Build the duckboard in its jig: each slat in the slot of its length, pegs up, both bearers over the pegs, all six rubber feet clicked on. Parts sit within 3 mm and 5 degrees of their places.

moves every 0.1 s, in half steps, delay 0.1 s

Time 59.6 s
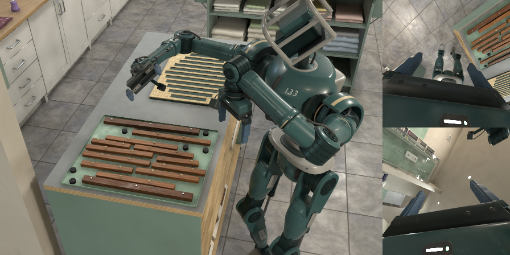C538 R446697548500470405562425523110e488719663 L527713513501600500451500587110e581691472

R307660547507556364500e502532508
R336694566507556364500
R373714581505556367500
R413716586502556371500
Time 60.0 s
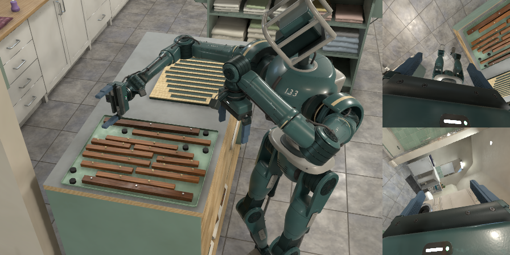C538 R410737562445506417473404511110e488725664 L527713513501600500451500587110e581691472

R448704579499558378500
R475672562495560389500e492526477
R492634542494560403500e487516466
R499594527495558420500e486506460
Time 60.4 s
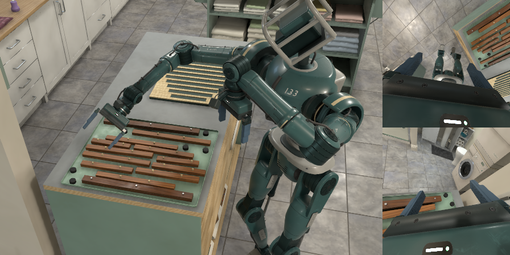C538 R403775575439554442421454540110e487729660 L527713513501600500451500587110e581691472

R505566515495558432500e485502456
R508550509495558442500
R510540508497556452500
R514534508500556455500
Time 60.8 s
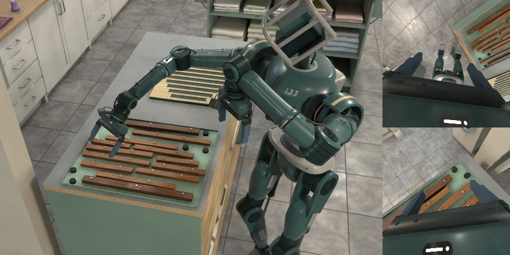C538 R404787578449578463433491574110e484730650 L527713513501600500451500587110e581691472

R518528509500556459500
R522522508501554465500
R522518508503552471500
R523514506503550473500
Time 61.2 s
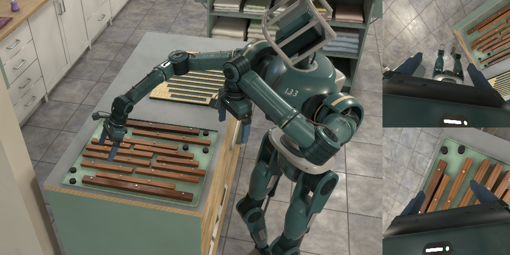C538 R409792579461590482468505594110e482730642 L527713513501600500451500587110e581691472

R523512506506544477500
R523508506506540480500
R522506506505538483500
R519504504505534485500
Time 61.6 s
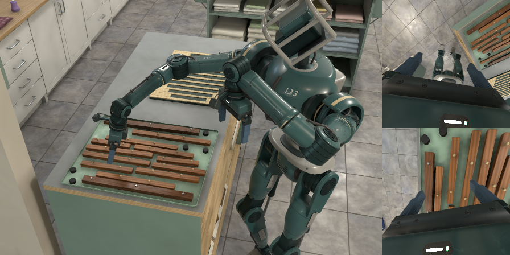C538 R414794581472596495500505600110e482730635 L527713513501600500451500587110e581691472

R519502503506528489500
R515500503505522493500
R513500504503518493500
R509500502503512495500
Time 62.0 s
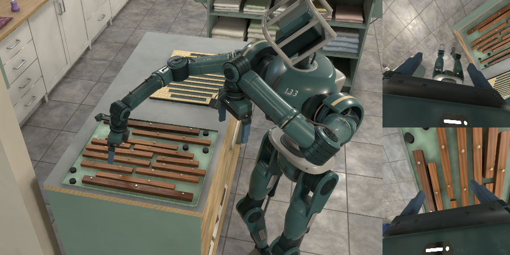C538 R417794582479598503519501598110e482730632 L527713513501600500451500587110e581691472

R504500501502506498500
R502500500
R500500500500502500500
hold
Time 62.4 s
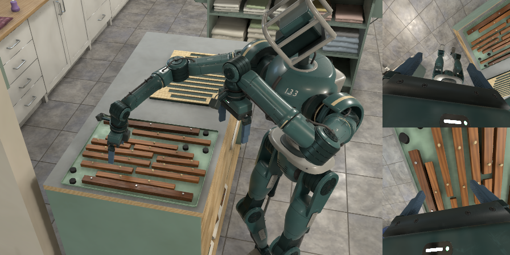C538 R418794582480598504522500598110e482730631 L527713513501600500451500587110e581691472

hold
R502518500500498498460
R502536500500498498460
R502552500500500500460
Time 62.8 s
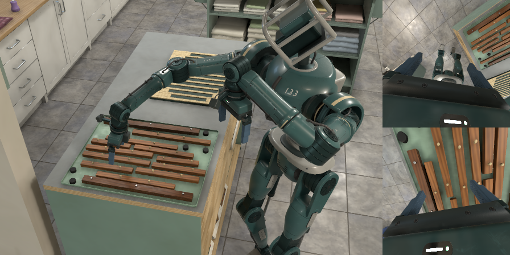C538 R418798582481598504521500598100e482732630 L527713513500600500451500587110e581691472

R500558500500500500460
R500550500500500500460
R502536500500500500460
R500518500500500500462
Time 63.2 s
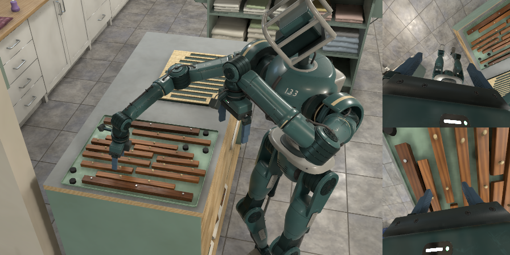C538 R418809582481598504521500598064e483737627 L527713513501600500451500587110e581691472

R500506500
hold
hold
hold
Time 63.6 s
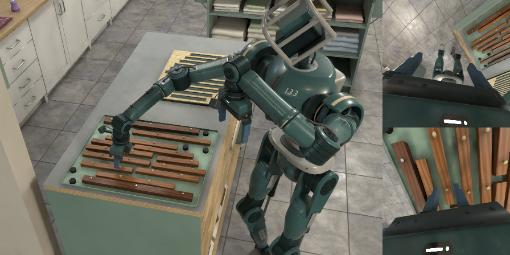C538 R418810582481598504521500598035e483738627 L527713513501600500451500587110e581691472

hold
R494512501498500502500
R488524502499502504500
R492528502
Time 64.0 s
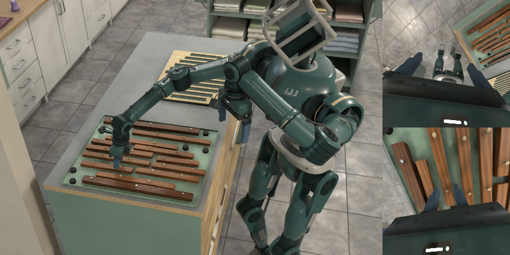C538 R417812582480598504522501598035e484739626 L527713513500600500451500587110e581691472

R498524498
R500518500
R500512500
R500506500
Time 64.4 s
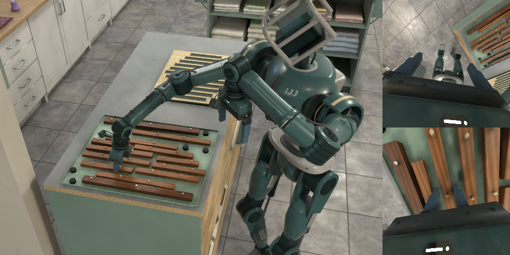C538 R417816582479598504522501597035e484742624 L527713513501600500451500587110e581691472

R500504500
hold
R500502500500500500466
hold
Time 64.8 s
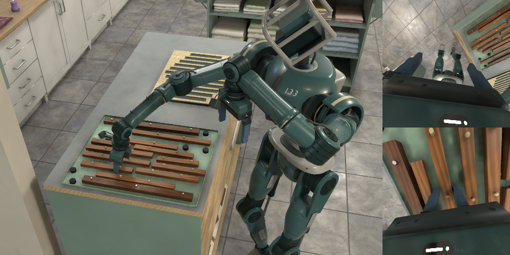C538 R417817582479598504522501597029e484742624 L527713513501600500451500587110e581691472

hold
hold
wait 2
R500476500
R503452506
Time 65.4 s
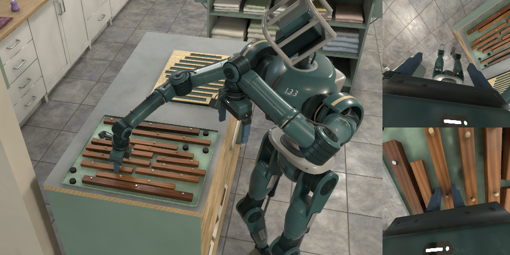C538 R417817582480598504522500598025e484741625 L527713513501600500451500587110e581691472

R515440528e490460567
R534442552e495456599
R548458572
R557478583
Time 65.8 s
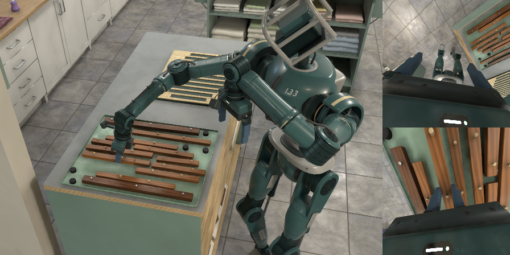C538 R421804589479598504522501598025e483733644 L527713513501600500451500587110e581691472

R560492588
R560498588
R560500588
R562500588
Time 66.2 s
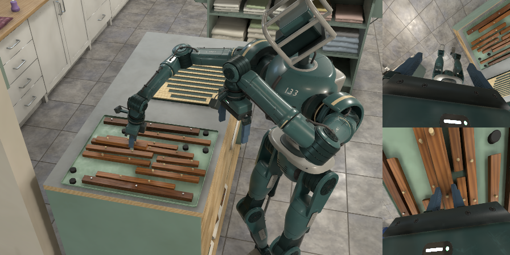C538 R434803608479598504522501598025e490731667 L527713513501600500451500587110e581691472

R562500588
R560502590
R560502588
R560500588
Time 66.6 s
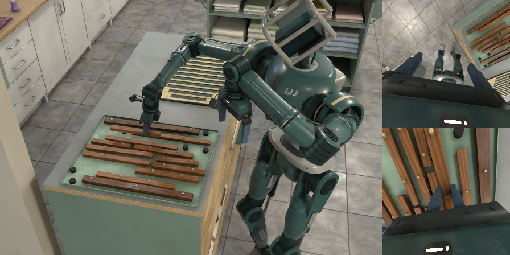C538 R447803628479598504522501598025e503728686 L527713513501600500451500587110e581691472

R559500586
R560500588
R560500588
R559498586e585478549
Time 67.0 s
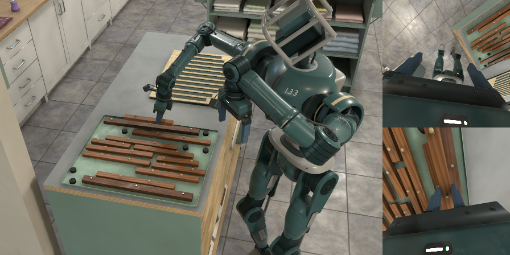C538 R460803647479598504522501598025e519723699 L527713513501600500451500587110e581691472

R559500586502502498500e588482544
R557500585e588482534
R559500584
R561500586
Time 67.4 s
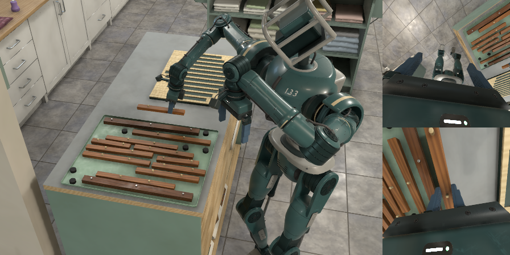C538 R473803666480598505523500597025e539718707 L527713513501600500451500587110e581692472

R557498587
R558500589e591476509
R557500587
R559500586
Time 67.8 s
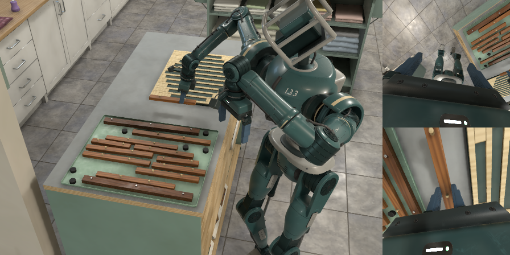C538 R485803685480598505523500597025e558712710 L527713513501600500451500587110e581691472

R561500586
R557500587e567484489
R555510583e555494489
R548518572e541502492
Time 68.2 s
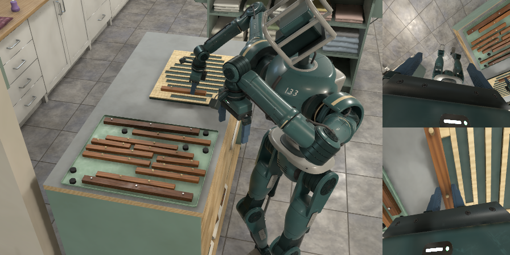C538 R498803704480598505523500597025e572708708 L527714513501600500451500587110e581692472

R534526549
R517530525
R504522509
hold
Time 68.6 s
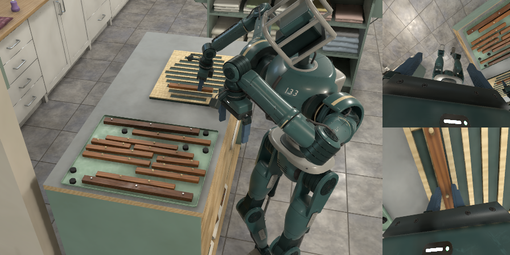C538 R505809713480598505523500597025e574710708 L527713513500600500451500587110e581691472

hold
hold
hold
R500512502509500496500
R503524504517500493500
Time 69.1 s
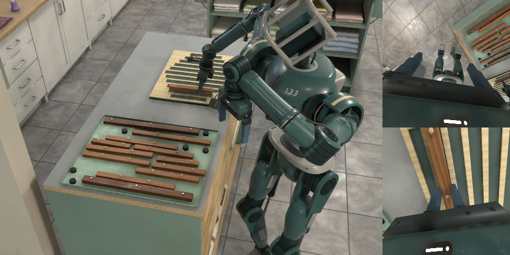C538 R504810714481598506523498597025e573709708 L527713513501600500451500587110e581691472

R502522502515500493500
R498512500509500496500
R494506501
R492504502
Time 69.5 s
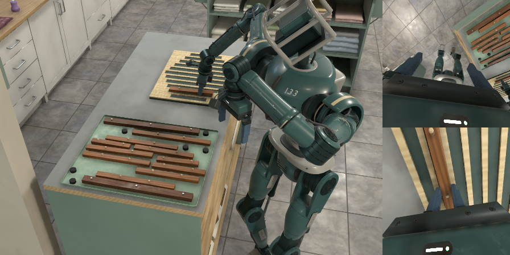C538 R504814714485598515523488597025e568710709 L527713513501600500451500587110e581691472

R494506501500500502500
R496506501501500504500
R499504494
R500504488496500501500
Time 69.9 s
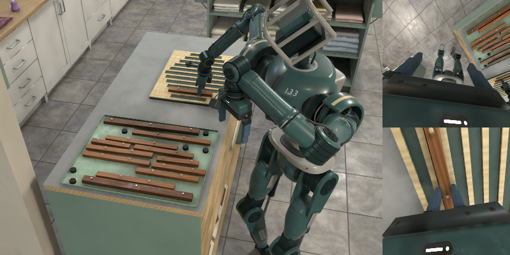C538 R503815714483597516523488597025e568711709 L527713513500600500451500587110e581691472

R503506493486500503500
R506504499477500506500
R504502499483500505500
hold
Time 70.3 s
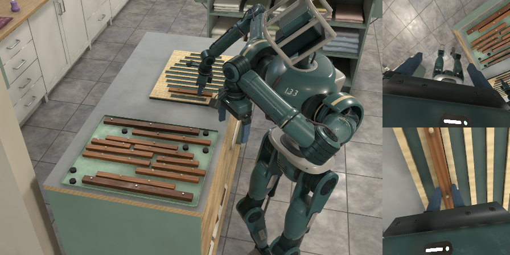C538 R504815713480598505523499597025e570711709 L527713513501600500451500587110e581691472

hold
hold
R502500500498500500515
R500500500498500500507
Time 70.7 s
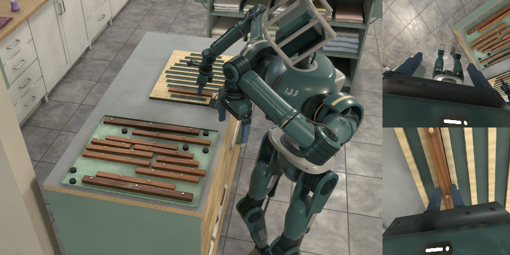C538 R504815713480598505523500597028e570711709 L527713513501600500451500587110e581691472

hold
hold
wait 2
R500478498
R497456493500500500503
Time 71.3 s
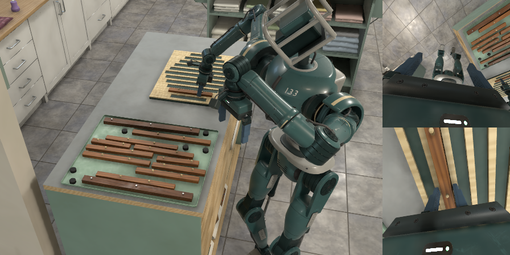C538 R504815713480598504523501597032e571710709 L527713513501600500451500587110e581691472

R487452466
R473458436e489488498
R464474417e472500503
R460490410e459510508
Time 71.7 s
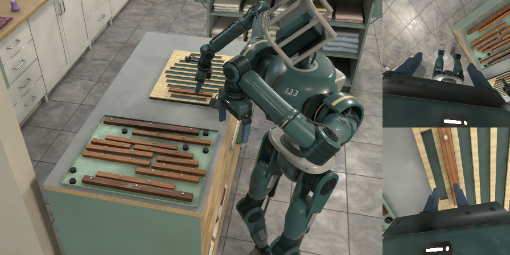C538 R500805704479598504523501597035e570707708 L527713513501600500451500587110e581691472

R460498406500500500500e449516510
R460500406e438524508
R460500406e432528505
R460500406500500500500e423528501
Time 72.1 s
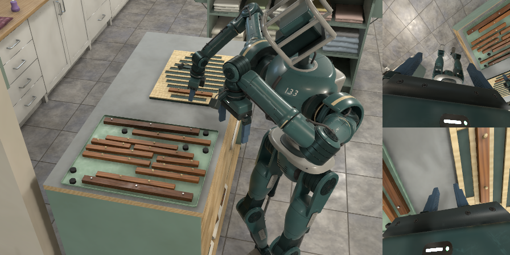C538 R491805683480598504523500597035e557712710 L527713513501600500451500587110e581691472

R460500406e418532495
R460500406
R460500408
R460500406500500500500
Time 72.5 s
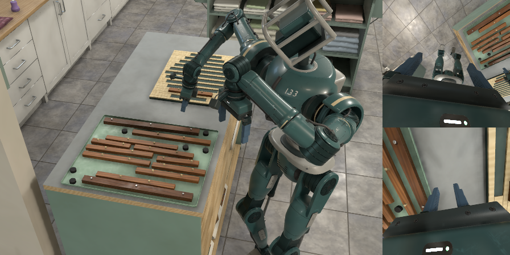C538 R482805663480598504523500597035e538718707 L527713513501600500451500587110e581692472

R460502406
R460502408
R463504411
R466506421500500500500
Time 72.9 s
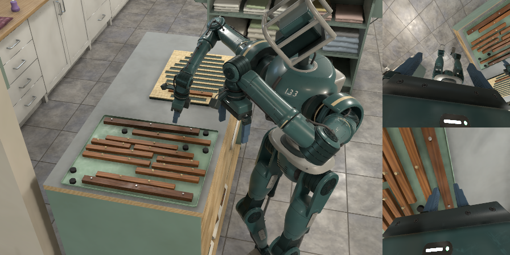C538 R474805642480598505523500597035e518724698 L527713513500600500451500587110e581692472

R477514443
R486520468500500500500
R495514487
R499506496
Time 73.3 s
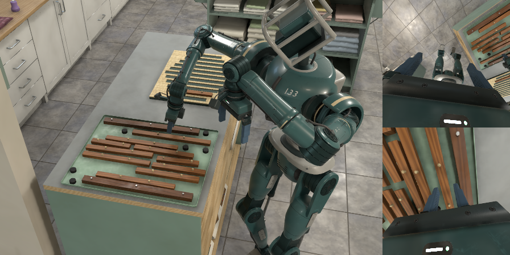C538 R469808631480598505524500597035e509727692 L527713513501600500451500587110e581692472

hold
hold
hold
R502512498
R503522495498500502500
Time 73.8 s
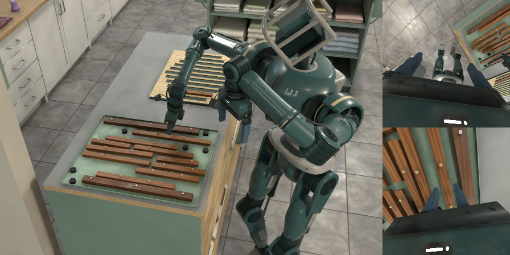C538 R469809631480598505524500597035e509728692 L527713513501600500451500587110e581692472

R501530496e490502492
R500532500e488498490
R498528500e493504493
R500520500e495504497
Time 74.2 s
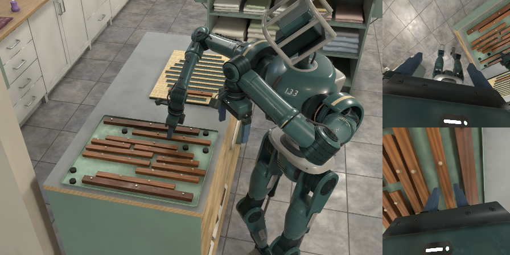C538 R469815631479598504523501597035e507728690 L527713513500600500451500587110e581691472

R500512500e497504496
hold
hold
hold
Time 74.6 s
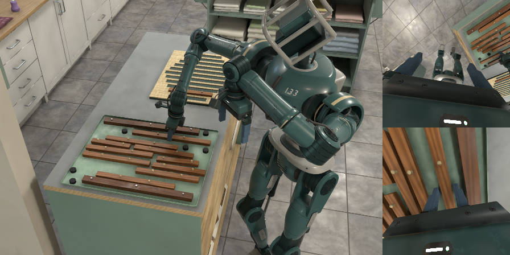C538 R469817631479598504523501597035e506729689 L527713513501600500451500587110e581691472

R500500500500500500465
hold
hold
hold
